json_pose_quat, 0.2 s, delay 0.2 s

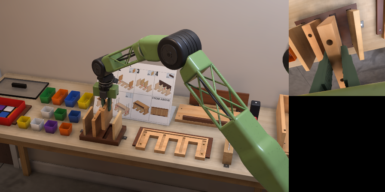R 1008 105 151, 0 1 -100, -83 -56 -1, 17. Base. Camera -308 1034 1224, 64 -57 -53, -66 -75 1
{"arm": {"position": [1.008, 0.105, 0.151], "rotation": [0.003, -0.882, 0.470, 0.000], "gripper": 0.017}, "base": [0.000, 0.000, 0.000]}

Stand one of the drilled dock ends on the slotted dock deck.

{"arm": {"position": [0.975, 0.083, 0.213], "rotation": [-0.002, -0.882, 0.470, 0.004], "gripper": 0.000}}
